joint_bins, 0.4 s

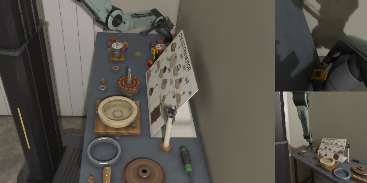R joints -57 30 47 18 -26 -76, 474 617 22, 60 18 -78, -28 96 0, 10, tips 19 36 148, 21 78 149, 8 52 84, -13 48 75. Torso joints 772. Base. Camera 506 -1028 1019, -9 74 -66, 98 17 5

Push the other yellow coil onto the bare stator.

127 115 159 120 111 136 0 128 128 128 128 128 128 128 128 125 128 129 126 128 128 128 128
